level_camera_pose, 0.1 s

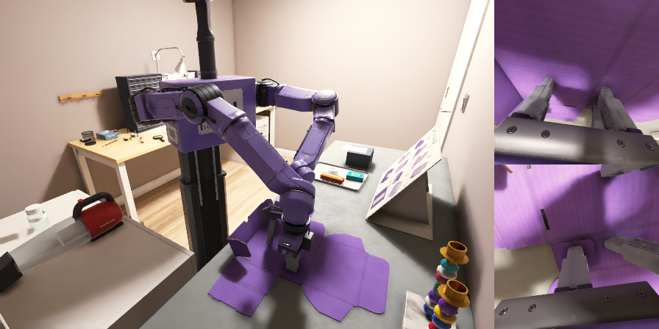R 108 514 493, 0 100 0, 51 0 86, 0. L 92 515 570, -26 86 -43, 85 0 -53, 69. Base. Camera 535, -1 41 91, 100 2 0
R527629373500600500551500586000 L523629393474586457585500447069 B500500500

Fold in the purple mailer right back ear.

R526628373500600500545500589000 L523631393474587458585500447070
